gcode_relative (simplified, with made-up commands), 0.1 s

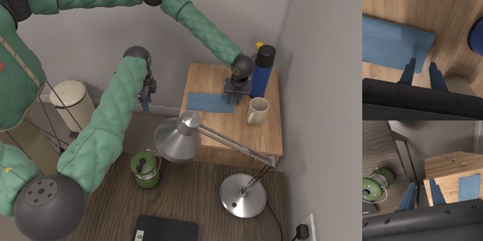R 599 48 974, 0 -1 -100, 0 100 -1, 30. L 925 256 795, -6 -1 -100, 100 4 -6, 30. Camera 863 -566 1736, -13 58 -80, 99 16 -5

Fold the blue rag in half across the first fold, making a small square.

T2 G91 G1 X0.2 Y-0.1 Z-5.9
